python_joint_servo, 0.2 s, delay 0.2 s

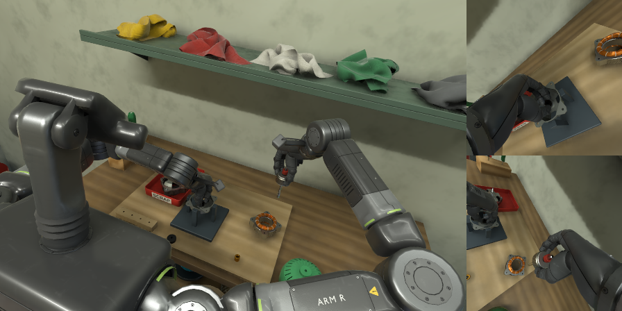R joints 129 63 -98 102 105 -70 6, 500 -263 254, 0 0 -100, 82 57 0, 34, tips 15 21 124, 23 69 125, 6 71 126, -10 43 56, -22 42 50. L joints 96 14 -85 113 53 -99 95, 449 -36 93, 0 0 -100, -100 0 0, 6, tips 15 -36 124, 25 -59 126, 6 -56 124, -10 -40 59, -21 -40 54. Torso joints 201. Base. Camera -126 -300 711, 79 24 -56, 36 -93 11
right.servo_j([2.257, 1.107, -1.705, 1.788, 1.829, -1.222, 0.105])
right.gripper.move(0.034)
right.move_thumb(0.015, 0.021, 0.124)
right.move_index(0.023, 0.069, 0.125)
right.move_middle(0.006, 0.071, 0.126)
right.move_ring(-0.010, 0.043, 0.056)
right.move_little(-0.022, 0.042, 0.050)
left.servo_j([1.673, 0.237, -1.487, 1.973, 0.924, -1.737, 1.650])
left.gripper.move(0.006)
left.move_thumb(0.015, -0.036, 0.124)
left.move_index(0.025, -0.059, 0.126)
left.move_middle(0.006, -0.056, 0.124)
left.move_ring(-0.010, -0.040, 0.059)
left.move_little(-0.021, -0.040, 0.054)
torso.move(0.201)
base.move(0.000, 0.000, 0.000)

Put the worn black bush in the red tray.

right.servo_j([2.258, 1.107, -1.704, 1.788, 1.830, -1.223, 0.106])
right.gripper.move(0.020)
right.move_thumb(0.016, 0.044, 0.118)
right.move_index(0.022, 0.059, 0.123)
right.move_middle(0.006, 0.059, 0.122)
right.move_ring(-0.011, 0.042, 0.056)
left.servo_j([1.708, 0.240, -1.440, 1.966, 0.974, -1.759, 1.616])
left.gripper.move(0.000)
left.move_thumb(0.017, -0.046, 0.121)
left.move_index(0.023, -0.051, 0.123)
left.move_middle(0.006, -0.052, 0.123)
left.move_ring(-0.010, -0.041, 0.056)
left.move_little(-0.021, -0.042, 0.051)
